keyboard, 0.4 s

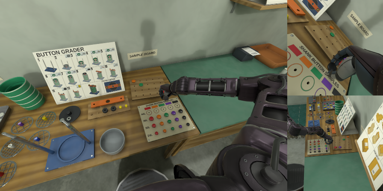R 116 529 418, 0 100 1, -43 -1 90, 23, tips 13 21 104, 20 56 106, 6 56 105, -8 35 49, -18 35 44. Base. Head -20 51. Camera 581, 0 78 63, 100 0 0

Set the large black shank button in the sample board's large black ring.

> d65 f10 s26 e2 x15 ring 0 1 -1
